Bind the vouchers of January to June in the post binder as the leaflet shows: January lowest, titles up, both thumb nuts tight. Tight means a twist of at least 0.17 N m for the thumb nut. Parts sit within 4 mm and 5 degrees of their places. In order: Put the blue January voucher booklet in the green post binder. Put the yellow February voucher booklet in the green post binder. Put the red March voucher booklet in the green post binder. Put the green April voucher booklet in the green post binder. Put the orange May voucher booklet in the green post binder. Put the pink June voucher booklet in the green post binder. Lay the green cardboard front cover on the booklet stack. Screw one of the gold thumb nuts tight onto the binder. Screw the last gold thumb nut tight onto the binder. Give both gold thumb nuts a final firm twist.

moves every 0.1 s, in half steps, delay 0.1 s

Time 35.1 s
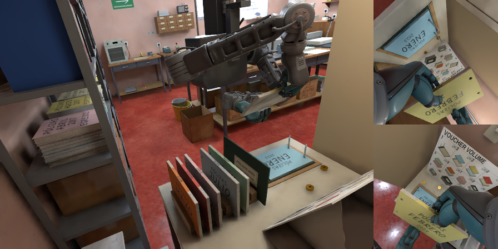C526 R572556414478575562537565434004t514536625i524555625m505555625r490543556e491531428 L567580434528439426472421554020t515473624i521438626m504438626r487436622e620601520

Lt500495500i500506500m500506500r500505500
Lt500494500i500506500m500506500r500505500
Lt500495500i500506500m500506500r500505500
Lt500495500i500506500m500506500r500505500
Lt500493498i500505498m500503498r500509500
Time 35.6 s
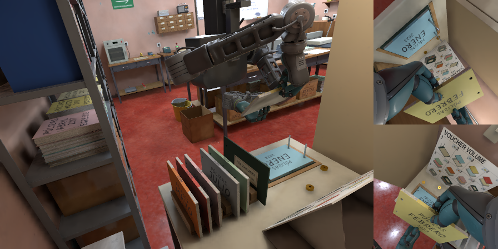C526 R572556413479575562537565434004t514536625i524556625m505555625r490543556e491531428 L567580434528439425472421554008t515468625i521446626m504446626r487444622e620601520

Lt502478492i499512494m501505496
Lt504465483i498518490m501508494r501506498
Lt505462481i498520490m501510495r501508496
Li497521490m501511495
R500498500502500500500
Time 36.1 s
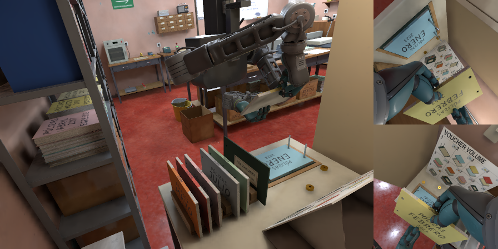C526 R572556414478575562537565434004t515536625i524556625m505554625r490543556e491531428 L567580434528439426472421554004t516465624i522446626m504447625r486447622e620601520

Li497522489
R500500500500500500500t500524490i498489496m501489494 Lr502508497
Rt500508498i499496499m501496499
Rt500499500i500501500m499501500
Rt499497500i500503500m498503500
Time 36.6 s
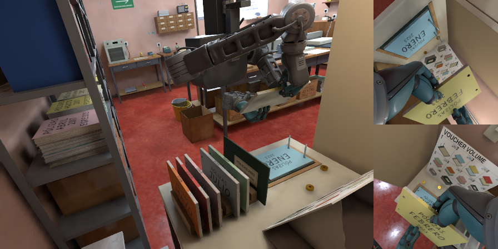C526 R572556414479575562537565434006t516534625i524557626m506554625r490543556e491531428 L566580434528439426472421554004t517465624i522446626m505447625r487449622e620601520

Rt499496500i500505500m499505500
Rt499496499i500505499m500507500r500498504
Rt500498499m501505500r500499505 Lt501464482i497524488m499509495
Rt500500499i500502499r500499505
Rt500501500m501501500r500499506
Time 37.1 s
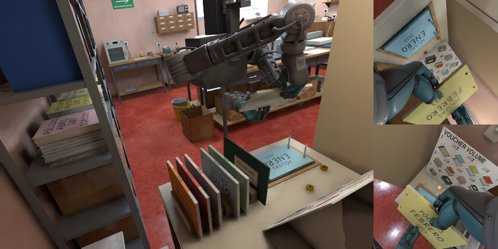C526 R572556414479575562537566434017t515531624i524564625m505562625r490542560e491531428 L567580434528439426472421554003t517465624i521446626m503448625r487451622e620602520

R502498498i500499500m501500500
R502496496r500499504
R504488490e508482502
R504480482i500498500e508470506 L500500502t501464482m502508496
R494478474498494496500e502476504 L498506508
